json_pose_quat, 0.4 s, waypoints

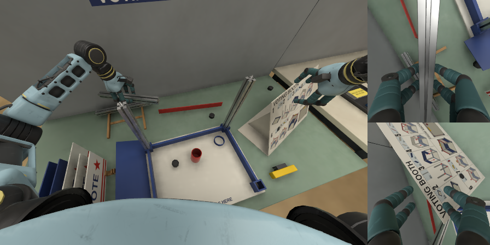R 487 -397 311, 52 -7 -85, -85 0 -52, 56, tips 19 -37 131, 19 36 131, -19 36 131, -19 -36 131. L 528 298 188, 11 -14 -98, -98 15 -13, 19, tips 19 14 129, 19 -21 131, -19 -22 130, -19 13 131. Base. Camera 124 5 609, 55 4 -83, 7 -100 0
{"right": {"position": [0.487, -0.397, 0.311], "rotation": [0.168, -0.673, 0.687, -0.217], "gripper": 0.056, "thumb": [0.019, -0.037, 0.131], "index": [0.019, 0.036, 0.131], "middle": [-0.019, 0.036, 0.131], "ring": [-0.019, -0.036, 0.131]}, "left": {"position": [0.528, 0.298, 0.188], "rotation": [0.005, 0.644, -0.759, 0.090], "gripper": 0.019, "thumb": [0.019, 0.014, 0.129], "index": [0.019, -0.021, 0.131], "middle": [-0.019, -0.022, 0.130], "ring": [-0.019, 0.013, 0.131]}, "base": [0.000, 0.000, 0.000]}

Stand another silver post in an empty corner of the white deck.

{"right": {"position": [0.488, -0.397, 0.311], "rotation": [0.169, -0.673, 0.687, -0.217], "gripper": 0.057, "ring": [-0.019, -0.037, 0.131]}, "left": {"position": [0.513, 0.196, 0.254], "rotation": [-0.030, 0.426, -0.883, 0.196], "gripper": 0.005, "thumb": [0.019, -0.011, 0.116], "index": [0.019, 0.020, 0.106], "middle": [-0.019, 0.017, 0.108], "ring": [-0.019, -0.024, 0.103]}}
